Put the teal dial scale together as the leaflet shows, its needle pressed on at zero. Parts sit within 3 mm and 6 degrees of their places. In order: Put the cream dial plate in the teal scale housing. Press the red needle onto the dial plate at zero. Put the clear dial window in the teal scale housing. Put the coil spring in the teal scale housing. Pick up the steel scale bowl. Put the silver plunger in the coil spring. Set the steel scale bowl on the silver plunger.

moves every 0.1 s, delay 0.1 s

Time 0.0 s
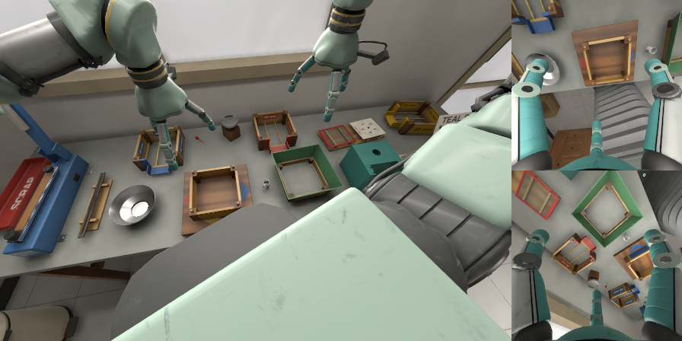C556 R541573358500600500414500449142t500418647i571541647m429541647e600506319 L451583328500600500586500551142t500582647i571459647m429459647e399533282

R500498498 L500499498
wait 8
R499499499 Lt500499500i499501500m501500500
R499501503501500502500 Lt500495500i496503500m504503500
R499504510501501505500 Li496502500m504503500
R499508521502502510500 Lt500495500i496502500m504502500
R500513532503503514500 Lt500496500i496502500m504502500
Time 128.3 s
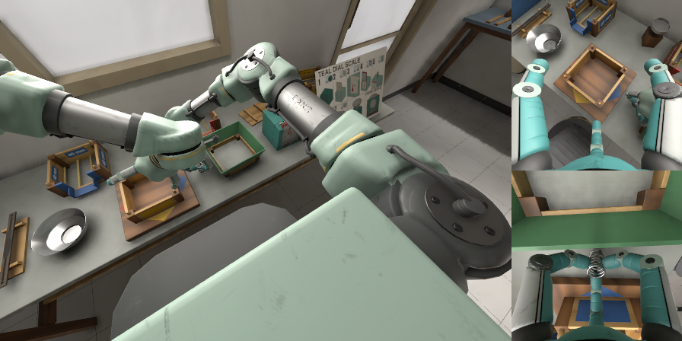C556 R443648352499600501504501400020t500481632i515509632m484508632e503552345 L426600317434570526499464593142t500582646i571459647m429459646e409521284

R516452508500500497500e516467505
R527451514500500496500e522467507
R536451520500500495500e528465507
R545453525501499494500e538474510
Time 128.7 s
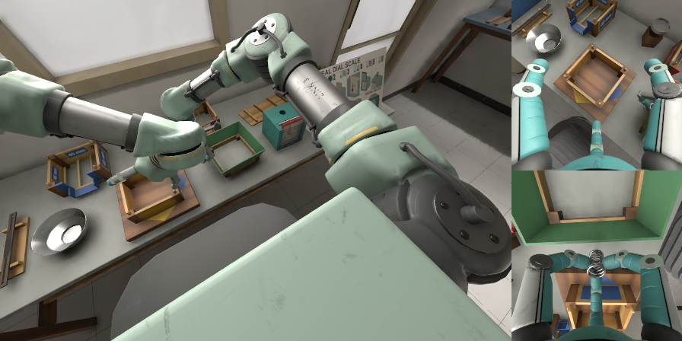C556 R448634355502600501504501400020t500481632i515509632m484508632e507542347 L426600317434570526499464593142t500582646i571459647m429459646e409520284

R550454528501499494500e542479510
R553455529501498493500
R554456530502498493500
R554457531502498493500
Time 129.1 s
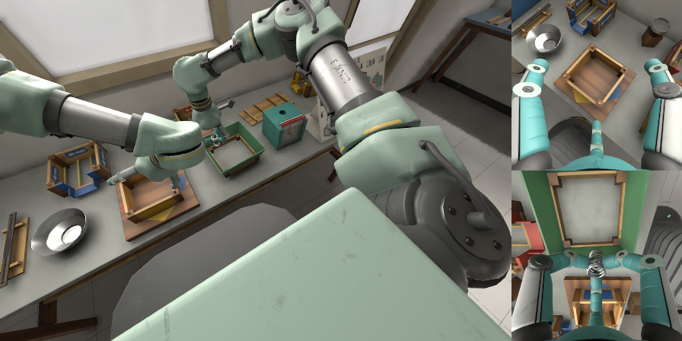C556 R463620364508600502505502400020t500481632i515509632m484508632e520532350 L426600317434570526499464593142t500582646i571459647m429459646e409520284

R554459532503498494500
R555463534504499494500e541489502
R556469535506499494500i493495496m509497495e540495502
R556479538507500495500e540499501
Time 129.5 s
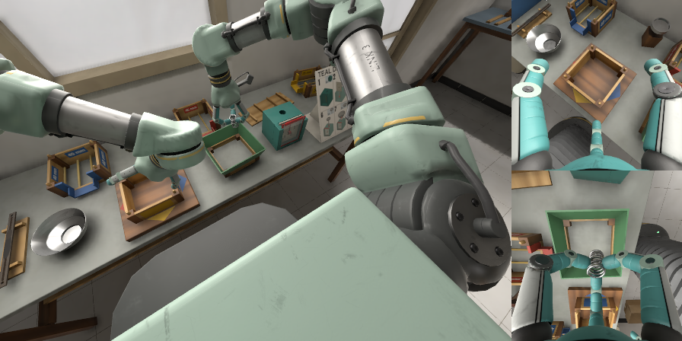C556 R481607375514599506507505400020t500481632i515509632m484509632e534525351 L426600317434570526499464593142t500582646i571459647m429459646e409520284

R556490540508501495500
R556503541507504496500
R556512541506508497500
R557521540504512498500
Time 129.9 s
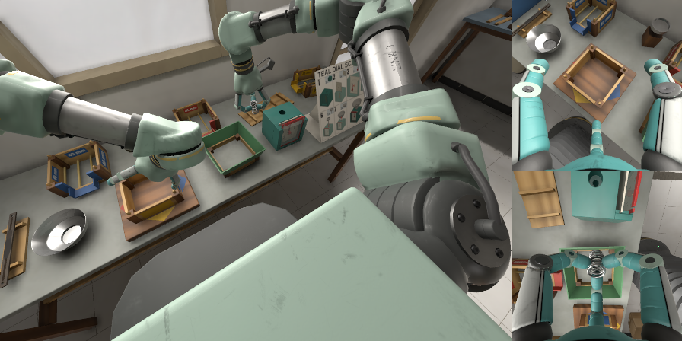C556 R499605388519597513506512401020t500481632i516508632m485509632e547526351 L426600317434570526499464593142t500582646i571459647m429459646e409520284

R557524538502514498500
R554524534500515498500
R548520530499514499500e511528503
R537515522499512499500e507524502
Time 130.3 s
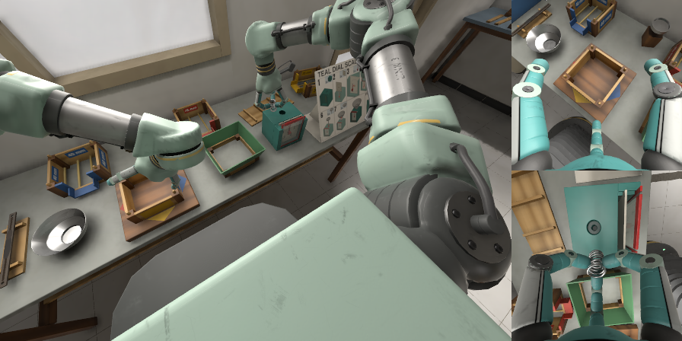C556 R517612401523597511491513401020t500481632i516508632m485509632e556533351 L426600317434570526499464593142t500582646i571459647m429459646e408520284

R527510515499509499500
R516505507t500504498i491497495m507495495
R507501503
hold
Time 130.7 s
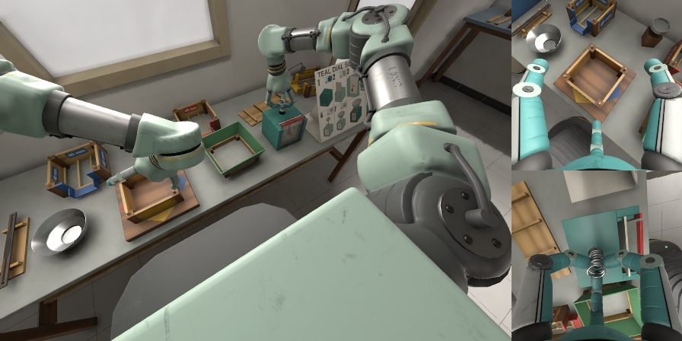C556 R525616406525597507482512402020t500481632i516508632m484509632e558539352 L426600317434570526499464593142t500582646i571459647m429459646e408520284

R500498499501500500500
hold
hold
hold
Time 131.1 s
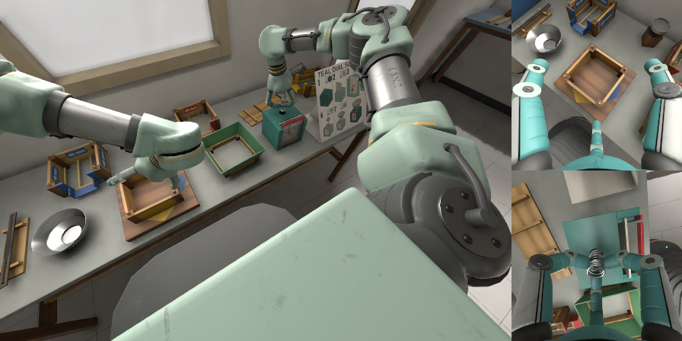C556 R526617406525597508482513403020t500481632i515509632m484508632e558539352 L426600317434570526499464593142t500582646i571459647m429459646e408520284

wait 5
R499498497
hold
hold
hold
hold
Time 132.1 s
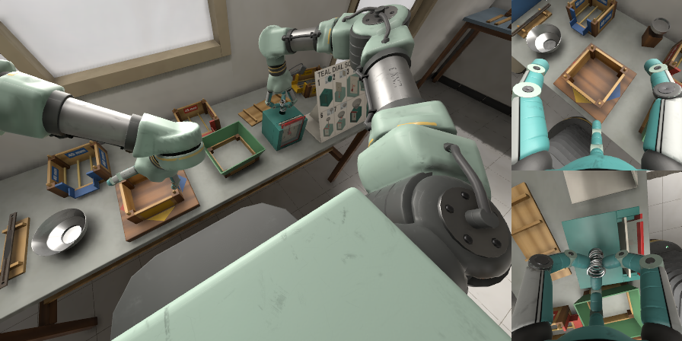C556 R525617406525597508482513403020t500481632i515509632m484508632e558539352 L426600317434570526499464593142t500582646i571459647m429459646e408520284

R499499498
R499500498i492495495m508497496
R498502498501500499500
R498503497
R498504497
R499504497500499499500
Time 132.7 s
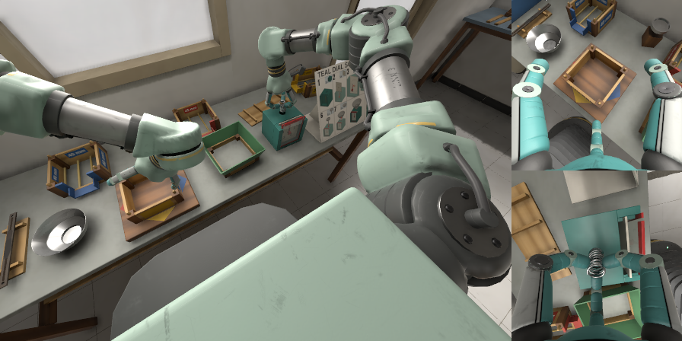C556 R525617406525596508482513403020t500481632i516508632m484509632e558540352 L426600317434570526499464593142t500582646i571459647m429459646e408520284

R498503498
R498502498
R497500498500500501500
R498500497500500502500
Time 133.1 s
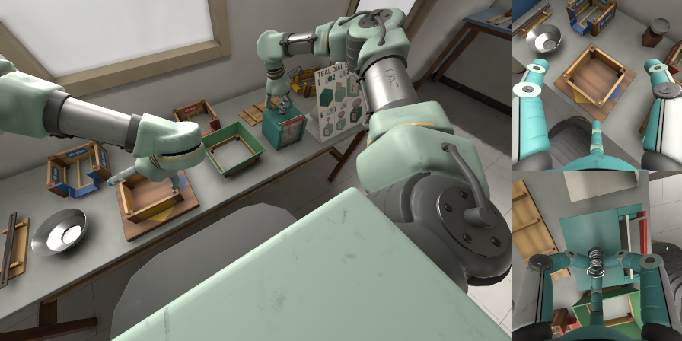C556 R525619406526596508482513402020t500481632i516508632m484509632e557540352 L426600317434570526499464593142t500582646i571459647m429459646e408520284

R500501498499500505500
R502502499497500508500
R504504499496500510500
R504504500496500511500
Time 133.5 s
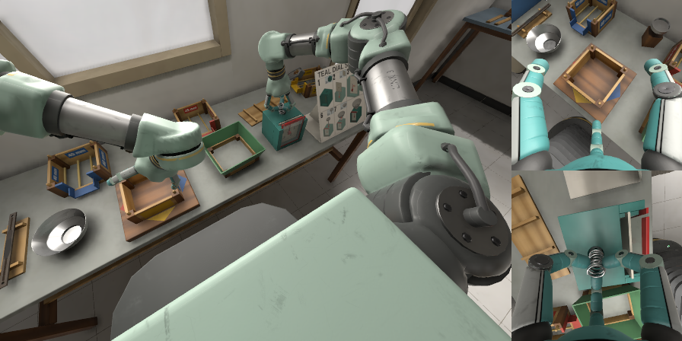C556 R524620405522597507482511402020t500481632i516508632m484509632e559541352 L426600317434570526499464593142t500582646i571459647m429459646e409520284

R504505499496500511500
R504504500497500511500
R503504500498500510500
R503504499498500508500
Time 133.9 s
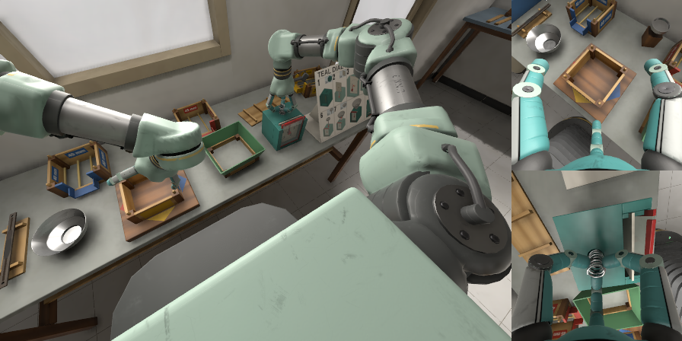C556 R525622406510599503481505402020t500481632i516508632m484509632e563544351 L426600317434570526499464593142t500582646i571459647m429459646e408520284

R502503499498500506500
R502502499499500504500
Ri491497495m507495495
hold
